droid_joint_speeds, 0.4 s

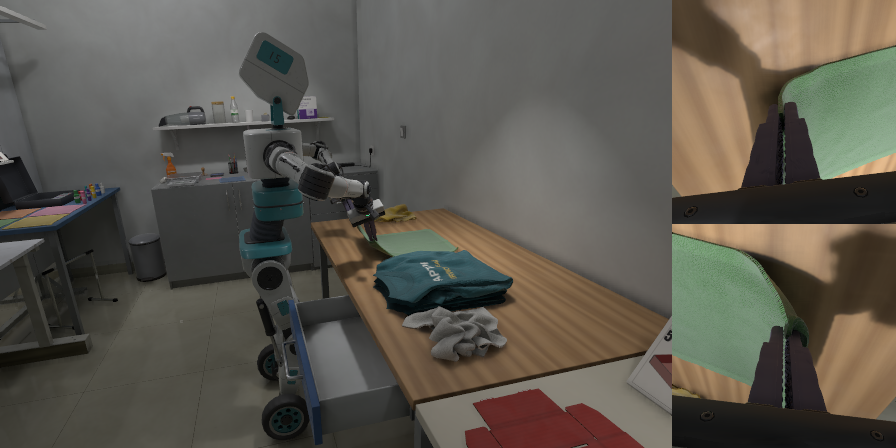R joints 57 81 -81 132 -111 46 144, 379 -224 883, 31 39 -87, -95 8 -30, 4. L joints 80 36 -103 127 49 -63 10, 385 25 880, 31 -33 -89, 95 4 32, 4. Torso joints 395. Base. Camera -79 -1556 1381, 22 93 -29, 97 -24 -5

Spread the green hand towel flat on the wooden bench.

[-0.24, 0.11, -0.15, 0.13, -0.22, -0.16, 0.07, 0.96, -0.22, 0.00, -0.14, 0.14, -0.25, -0.01, 0.17, 0.96, 0.001, 0.000, 0.000, 0.000]
